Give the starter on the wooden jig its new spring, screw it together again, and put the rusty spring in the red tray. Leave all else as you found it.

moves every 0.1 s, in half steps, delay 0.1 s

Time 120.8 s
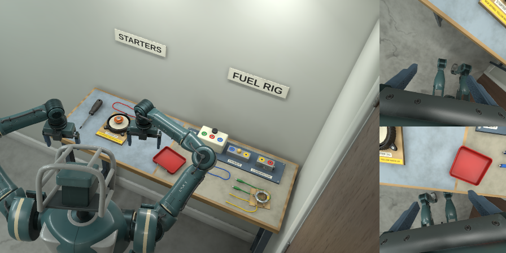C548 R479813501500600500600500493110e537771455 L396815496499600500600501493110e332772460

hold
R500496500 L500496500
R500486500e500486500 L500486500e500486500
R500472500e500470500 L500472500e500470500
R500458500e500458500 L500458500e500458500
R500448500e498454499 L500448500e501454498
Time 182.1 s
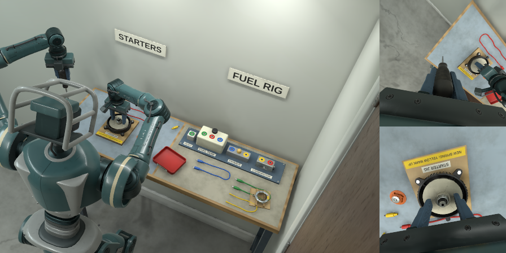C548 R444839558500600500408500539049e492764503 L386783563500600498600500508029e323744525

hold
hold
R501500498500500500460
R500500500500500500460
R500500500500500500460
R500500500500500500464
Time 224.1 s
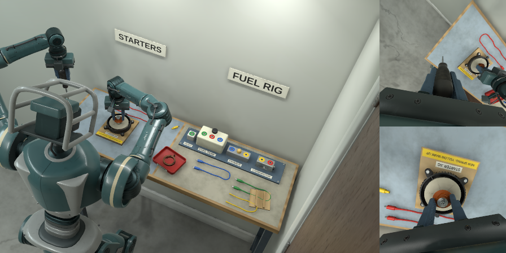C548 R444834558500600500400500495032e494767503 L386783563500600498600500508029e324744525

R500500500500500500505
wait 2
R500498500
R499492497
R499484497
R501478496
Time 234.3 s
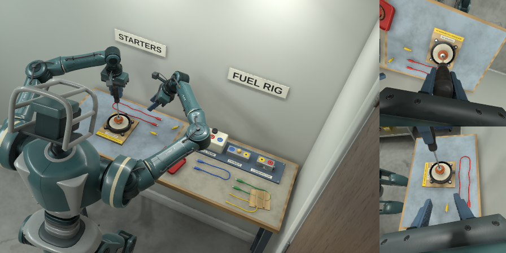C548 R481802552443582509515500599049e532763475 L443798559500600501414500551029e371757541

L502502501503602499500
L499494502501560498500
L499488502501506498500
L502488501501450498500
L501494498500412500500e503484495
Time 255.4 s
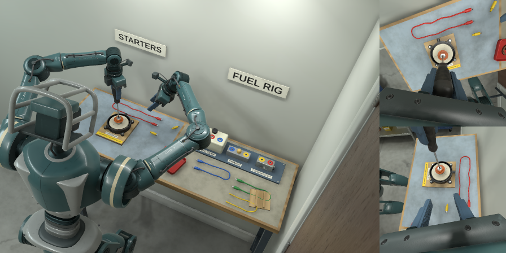C548 R482802552443582509515500599049e531762475 L443798559499600500542500409029e371749538

L499506502502614501500
L500506500502614501500
L499506502502612501500e496516507
L499506502500612500500
L499506502500612500500e497514505
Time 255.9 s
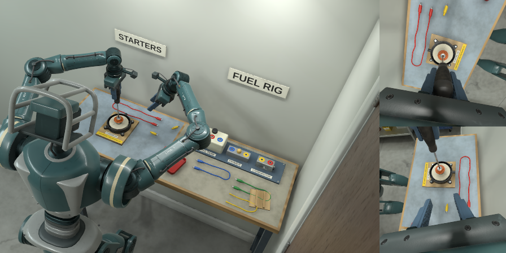C548 R481802552443582509515500599049e531762475 L443798559499600501447500415029e371752539

L500506500500616500500
L500506500502614501500
L500506500502614501500e495512504
L499506502500614500500
L499506502500614500500
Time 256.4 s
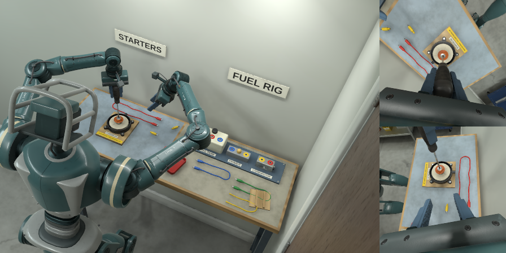C548 R482802552443582509515500599049e531762475 L443799559500600502401500489029e371755540

L500506500500612500500e499514504
L500506500500612500500
L500504500500604500500
L500498500500560500500
L500490500500508500500e501492498
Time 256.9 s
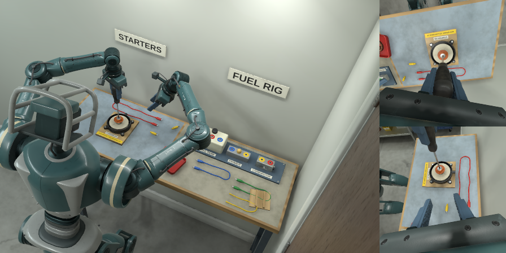C548 R482802552443582509515500599049e531762475 L443799559501600501440500580029e371759541

L500490500500452500500e501484496
L500494500500414500500e501486496
L499500502497396501500
L499498502498392499500
L498500499498392499500e498486496
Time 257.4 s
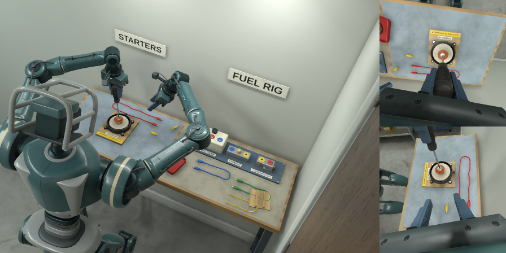C548 R482802552443582509515500599049e531762475 L443797559501600501405500532029e371756541

L498500499500392500500
L500500500499392502500
L500500500497390501500e503486495
L500500500498390499500
L500498500500392500500
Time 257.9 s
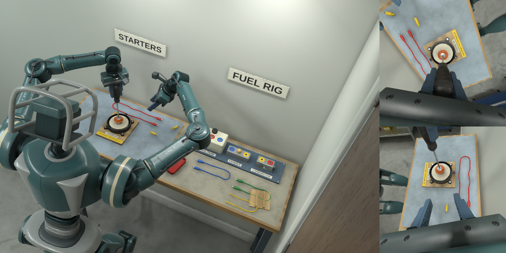C548 R482802552443582509515500599049e532762475 L443797559499600501421500439029e371752539

L501500498499392502500e503486492
L500500500497392501500
L500500500498392499500
L498500499500392500500e499486494
L498500499500392500500
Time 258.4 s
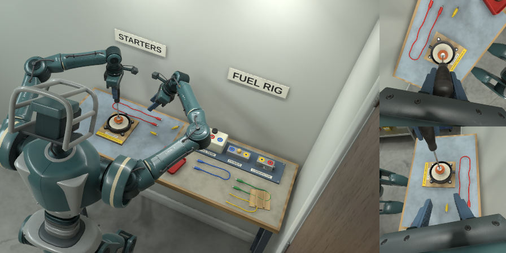C548 R482802552443582509515500599049e532762475 L443797559499600500496500400029e371750538

L501498498498390499500
L500500500498390499500e500484493
L500500500497390501500
L500498500497392501500
L500498500500392500500e501482491
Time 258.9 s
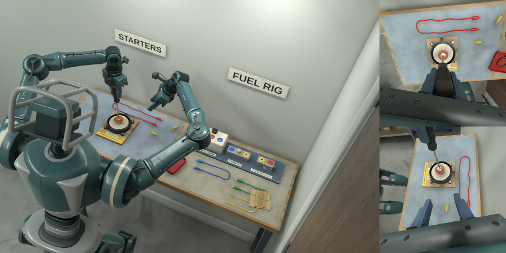C548 R481802552443582509515500599049e531762475 L443797559499600499581500441029e371746537

L500500500500392500500
L501500498499390502500e503478488
L500500500497390501500
L500500500500398500500
L500508500500434500500
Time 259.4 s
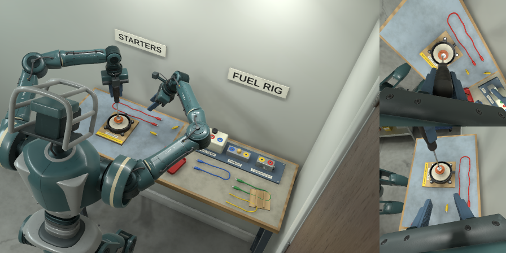C548 R482802552443582509515500599049e531762475 L443797559500600498590500543029e372741534

L500514500
L501514498500496500500
hold
hold
hold
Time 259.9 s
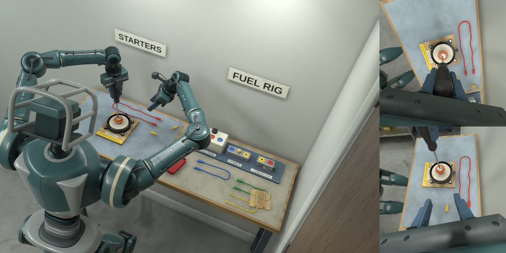C548 R481802552443582509515500599049e531762475 L443798559501600500579500561029e372740534

L502506501e501498498
L502502501e502496497
hold
L503502499
L503506499
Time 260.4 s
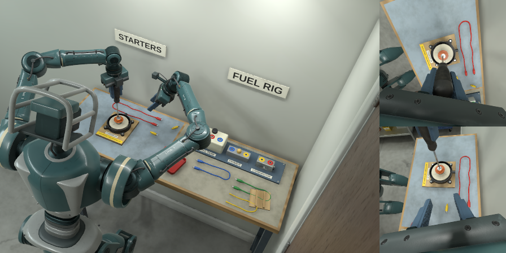C548 R482802552443582509515500599049e531762475 L443798559500600499580500561029e372740533

L502508501
L500506500
L500506500
L500508500
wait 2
L500508500498540499500
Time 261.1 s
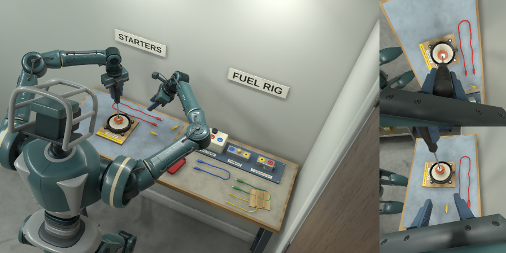C548 R481802552443582509515500599049e531762475 L444798559501600500580500560029e372740533

L500508500498580499500
L499506502500600500500e498518511
L500506500500604500500
L500506500500602500500
L499506502500602500500e499518509
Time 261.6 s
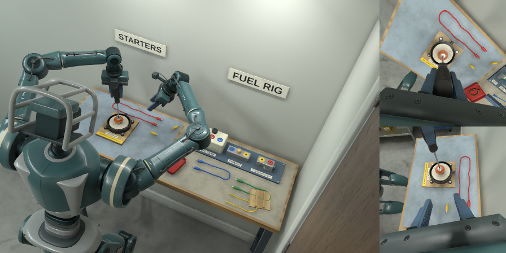C548 R481802552443582509515500599049e531762475 L444798559499600499599500484029e372745536

L497506501500602500500
L499506502500602500500
L499506502500602500500e498514506
L499506502500600500500
L500506500500588500500
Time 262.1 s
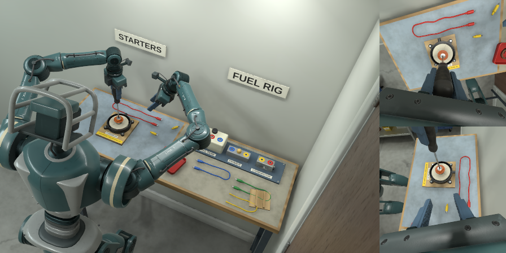C548 R481802552443582509515500599049e531762475 L443799559499600499556500417029e372748537

L500506500500572500500
L499504502500558500500e498506503
L499504502500550500500
L500504500500540500500
L500504500500534500500
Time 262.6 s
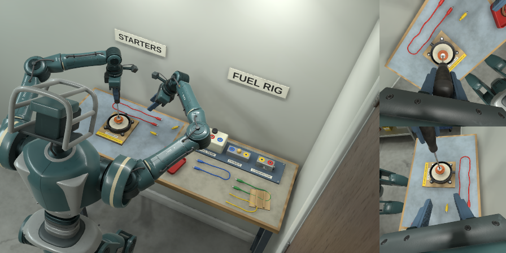C548 R481802552443582509515500599049e531762475 L443799559498600500504500400029e372750538

L500504500500528500500
L500504500500524500500
L500504500500516500500
L500504500500512500500
L500504500500510500500
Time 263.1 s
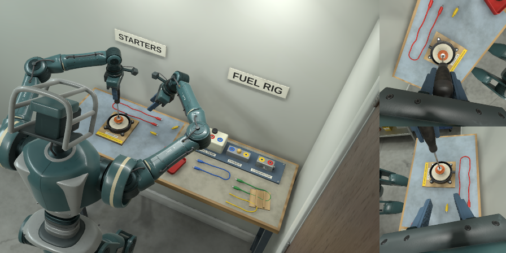C548 R481802552443582509515500599049e532762475 L443799559498600500486500401029e371751539

L500504500500508500500
L500504500500508500500
L500504500500508500500
L500504500500508500500
L500504500500508500500
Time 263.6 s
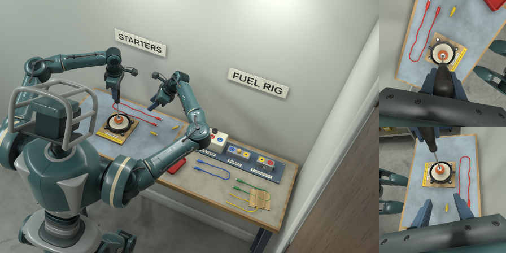C548 R481802552443582509515500599049e532762475 L443799559498600501481500402029e371751539

L500504500500508500500
L500500500500498500500
L500500500500498500500
hold
hold
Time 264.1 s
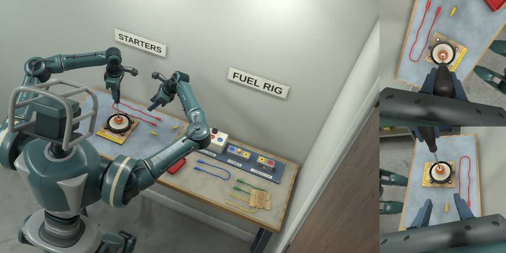C548 R482802552443582509515500599049e532762475 L443799559499600501481500402029e371751539

hold
L500500500500492500500
L500498500500484500500
L500492500500486500500
L500484500
L500476500
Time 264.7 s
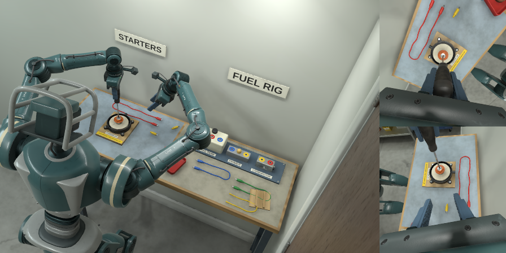C548 R482802552443582509515500599049e532762475 L443798559499600500489500401029e371751539

R498498499 L498474499500502500500
R488492497 L496476492499514494500
R474484492501500503500 L491480484500530486500
R456470487 L486490478502554472500e430514508
R442456483501500506500 L485500476505576460500e410532512
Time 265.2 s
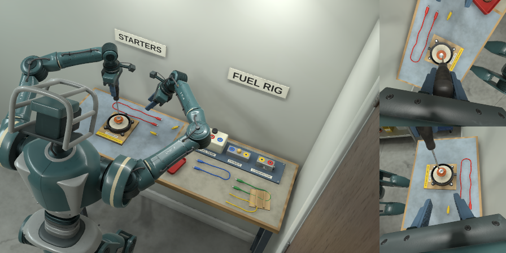C548 R478800551442581509515500599049e531761475 L442792557505600500474502403029e368750539

R431448481503500507500 L486506474509590453500e401548511
R432448479503500507500 L488506475518594452500e405560506
R432448479501498506500 L489506473529592449500e407564498
R432448479500498507500 L489506473535590447500e412568492
R430450480502500508500 L486504474543584447500
